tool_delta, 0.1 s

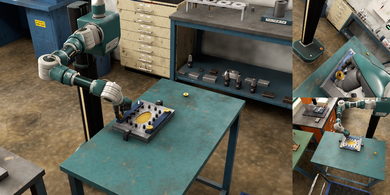R -148 932 1318, 0 100 0, 33 0 94, 15, tips 16 26 125, 16 68 126, 6 45 62, -11 43 56, -22 42 51. Base. Camera 993, -1 53 85, 100 3 0

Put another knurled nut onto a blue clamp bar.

R499501500500500438505t500496500i500504500m500499505r500498503l500499504 B500500500
